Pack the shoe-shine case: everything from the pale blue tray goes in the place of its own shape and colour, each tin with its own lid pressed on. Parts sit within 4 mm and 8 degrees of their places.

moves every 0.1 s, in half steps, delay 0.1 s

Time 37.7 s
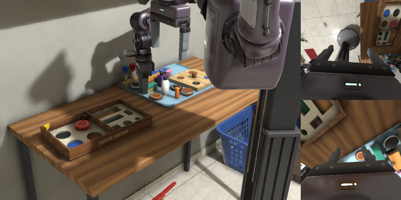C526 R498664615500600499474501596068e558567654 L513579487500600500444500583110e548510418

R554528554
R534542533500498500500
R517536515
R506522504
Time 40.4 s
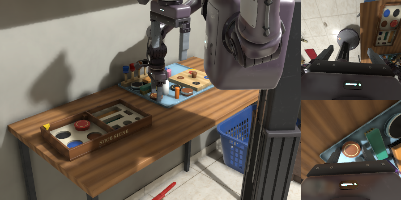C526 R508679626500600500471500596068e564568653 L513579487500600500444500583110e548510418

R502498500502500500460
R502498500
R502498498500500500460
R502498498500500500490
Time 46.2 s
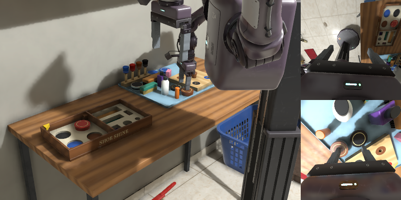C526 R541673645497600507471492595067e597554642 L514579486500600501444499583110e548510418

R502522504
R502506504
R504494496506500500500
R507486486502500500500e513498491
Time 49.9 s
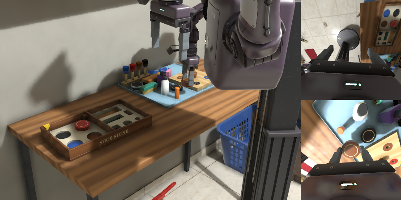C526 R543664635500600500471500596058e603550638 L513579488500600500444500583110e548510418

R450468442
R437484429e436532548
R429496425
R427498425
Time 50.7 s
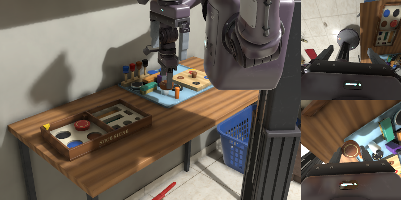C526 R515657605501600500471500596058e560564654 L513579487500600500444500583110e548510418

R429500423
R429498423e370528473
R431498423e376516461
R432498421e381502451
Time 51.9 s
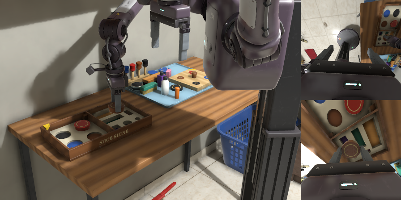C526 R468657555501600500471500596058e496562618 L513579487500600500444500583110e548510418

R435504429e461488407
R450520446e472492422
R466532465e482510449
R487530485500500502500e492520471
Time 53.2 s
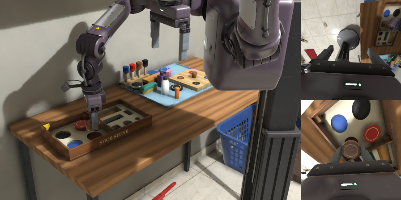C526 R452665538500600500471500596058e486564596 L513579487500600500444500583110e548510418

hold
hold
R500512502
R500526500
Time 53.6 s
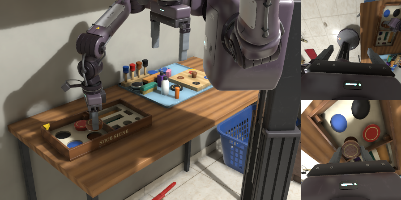C526 R452665538500600500471500596058e486564596 L513579487500600500444500583110e548510418

R502534500
R502534500
R502528502
R502518502
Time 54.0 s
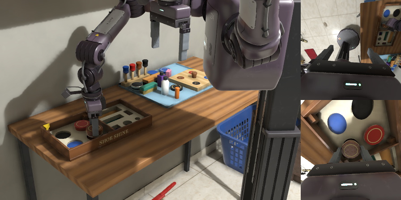C526 R452673538500600500471500596058e486569594 L513579487500600500444500583110e548510418

R502510500
R504508500
R502504500
hold
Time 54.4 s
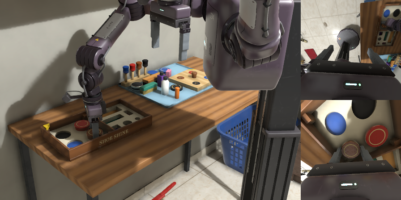C526 R452675538500600500471500596058e486570594 L513579487500600500444500583110e548510418

hold
R502500502500500500510
hold
hold
hold
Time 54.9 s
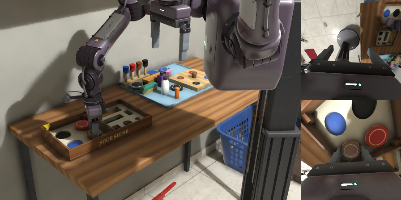C526 R452675538500600500471500596068e486570594 L513579487500600500444500583110e548510418

hold
hold
R502488500
R502472500
R504454502
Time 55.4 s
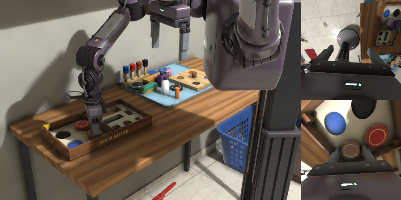C526 R452674538500600500471500596068e486569595 L513579487500600500444500583110e548510418

R508440507e501464516
R518444523500500502500
R539466549
R553482572498500502500
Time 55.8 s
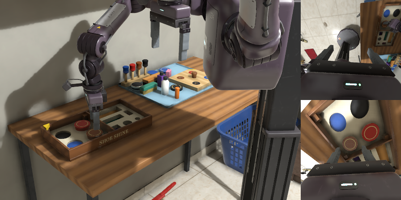C526 R455663542499600500471500596068e488562604 L513579487500600500444500583110e548510417

R560488583498500504500
R564490585498500504500e552488590
R564490585500500504500
R564490585500500504500
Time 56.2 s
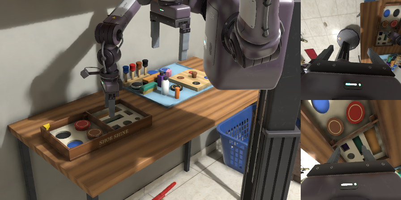C526 R466660558497600498471501596068e497560620 L513579487500600500444500583110e548510417

R562490583500500504500
R562490583500500504500
R564490585500500504500
R564492585
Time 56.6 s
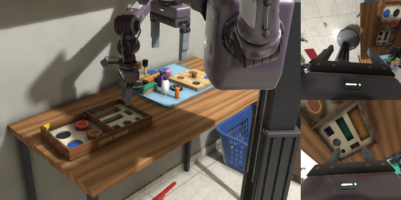C526 R479658577493600498471500596068e515560639 L513579487500600500444500583110e548510417

R562490583498500504500
R562490583
R564492581500500504500
R562490581500500504500
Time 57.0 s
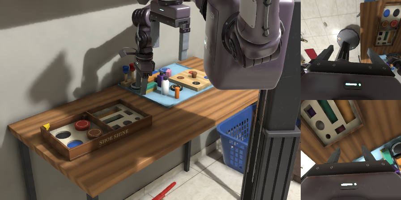C526 R493656596490599496470501596068e545565652 L513579487500600500444500583110e548510418

R562490581500502504500
R562490583500502504500e642506474
R564492585500500504500e627478463
R564494585500500504500e614476454
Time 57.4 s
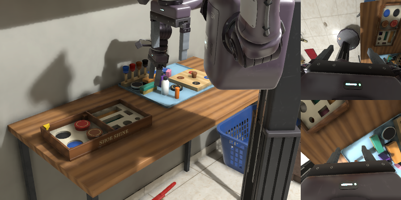C526 R509654617486599495471501596068e587568648 L513579487500600500444500583110e548510418

R562496585500500504500e598488449
R560506583500500504500e582492450
R560518581500500504500e566494453
R559534576500500504500e545498461
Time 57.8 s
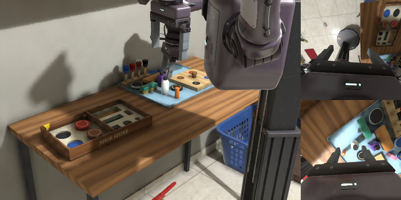C526 R522655636483598494471501596068e606566637 L513579487500600500444500583110e548510418

R551550568500500504500e526504476
R539558549
R522560526e491494507
R509548509e483484519
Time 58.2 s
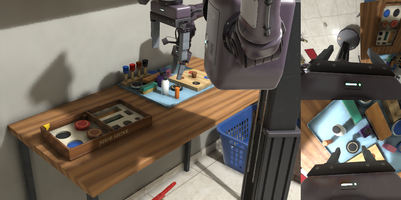C526 R532666650481598494471501596068e608566635 L513579488500600500444500583110e548510418

R504526500
R500510498
R500502498
hold
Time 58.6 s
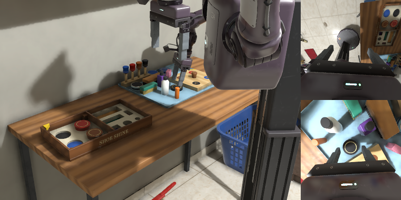C526 R532672651481598494471500596068e607565637 L513579487500600500444500583110e548510418

hold
hold
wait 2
R500498496
hold
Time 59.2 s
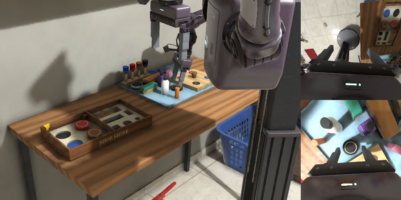C526 R532672650481598494471500596068e607565637 L513579487500600500444500583110e548510418

R502498496
hold
hold
R502510498
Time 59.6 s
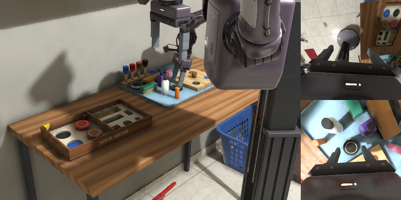C526 R532672650481598494471500596068e607565637 L513579487500600500444500583110e548510418

R502522498502500502500
R500524500
R502522498
R502516498
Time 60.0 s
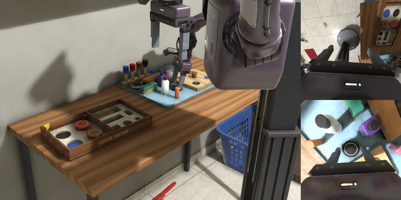C526 R532677650481598495471499596068e605567638 L513579488500600500444500583110e548510418

R502508498
hold
hold
hold
R500498498500500500460
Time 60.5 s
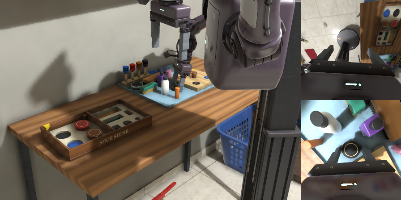C526 R532679650480598495471499596068e605567638 L513579487500600500444500583110e548510418

R502498500500500500460
R502498500500500500460
R502498498500500500460
R500498498500500500490
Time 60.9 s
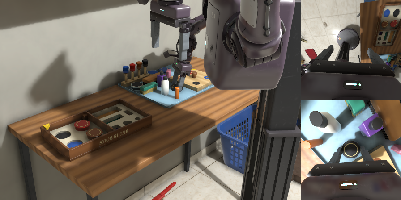C526 R532679650481598494471500596058e605567638 L513579487500600500444500583110e548510418

R502498498500500500490
R502490498500500500490
R502472498e513496491
R502446496e521488483 Le500500500
R502422498e526476480 Le500500500
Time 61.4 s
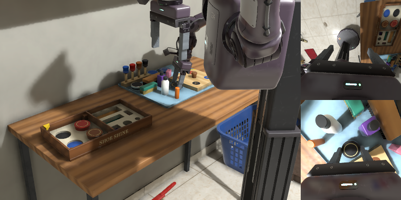C526 R532672650481598494471500596058e607566636 L513579488500600500444500583110e548510418

R496408498500502500500e517472483
R480406499500504500500e509480493
R456422501500510500500
R428448503500516500500
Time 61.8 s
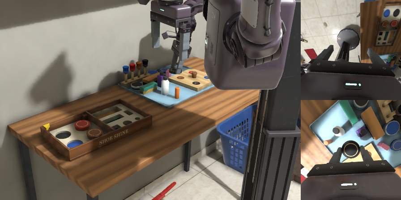C526 R527653650480598496475499597058e608562635 L514579487500600500444500583110e548510418

R408470501500520500500
R400482501500522500500
R400486503500522500500e412516552
R402486501500520500500e409516544
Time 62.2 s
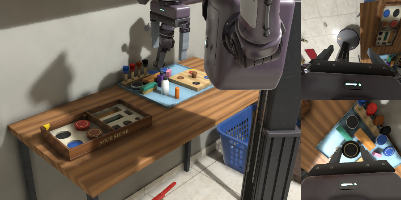C526 R505648651480598499491500600058e591564647 L513579488500600500444500583110e548510418

R404486499500520502500e407510535
R406488501502522502500
R420500502502518500500
R446522500500512500500
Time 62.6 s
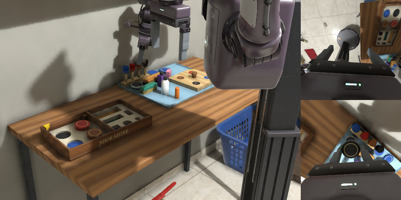C526 R486647651480598502505499600058e575565652 L513579487500600500444500583110e548510417

R472528500500508502500
R492520499
R500510498
hold
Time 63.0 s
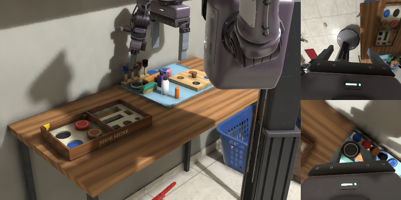C526 R480652651480598502510500600058e566565653 L513579487500600500444500583110e548510417

hold
hold
hold
hold
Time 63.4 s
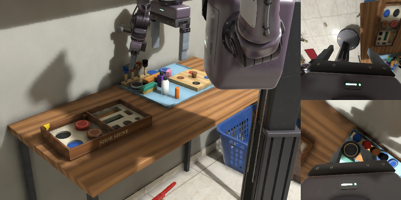C526 R480652651480598502510500600058e566565653 L513579487500600500444500583110e548510417

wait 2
R516502497
R530506496
R528520496
R520536495
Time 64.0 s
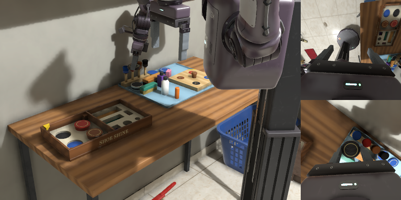C526 R484654651480598502510500600058e569565653 L513579487500600500444500583110e548510417

R508550497
R502556498
R502552498
R502542500
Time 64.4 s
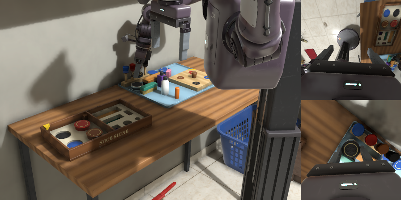C526 R486666651480598502510500600058e566565653 L513579487500600500444500583110e548510418

R502526498
R502512498
R502504498
hold
